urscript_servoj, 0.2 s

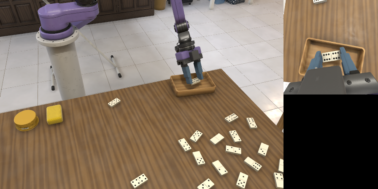R joints -47 25 59 104 82 -27 -33, 531 174 58, 46 -29 -84, -53 -85 0, 47. Camera 713 -635 675, -35 66 -66, 89 46 -1
servoj([-0.8278, 0.4439, 1.0259, 1.8158, 1.4378, -0.4630, -0.5714])
rq_move(128)

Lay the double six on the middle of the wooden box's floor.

servoj([-0.8527, 0.4399, 1.0708, 1.8043, 1.4060, -0.4773, -0.4953])
rq_move(155)
